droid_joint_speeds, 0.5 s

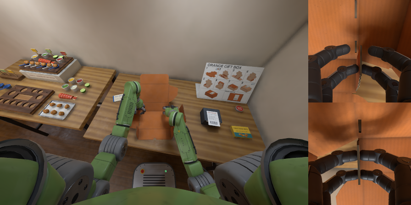R joints -16 -29 37 99 147 76 85, 529 -120 917, 70 0 -71, 0 100 0, 0, tips 18 -8 129, 18 6 130, -18 6 131, -18 -8 131. L joints -10 -11 66 53 127 139 48, 501 119 928, 0 0 -100, 0 100 0, 27, tips 18 20 138, 18 -23 141, -18 -8 139, -18 8 139. Torso joints 764. Base. Head 0 54. Camera 105 0 1601, 58 0 -81, 0 -100 0

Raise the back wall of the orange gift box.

[0.00, 0.00, 0.00, 0.00, 0.00, 0.00, 0.00, 1.00, 0.000, -0.028, 0.016, 0.000, 0.049, 0.040, 0.000, 0.052, 0.045, 0.000, -0.053, 0.045, 0.00, 0.01, 0.00, 0.00, 0.00, 0.00, 0.00, 0.63, 0.000, 0.023, 0.019, 0.000, -0.012, 0.008, 0.000, 0.012, 0.000, 0.000, -0.015, 0.000, 0.000, 0.000, 0.000, 0.000, 0.00, 0.00]
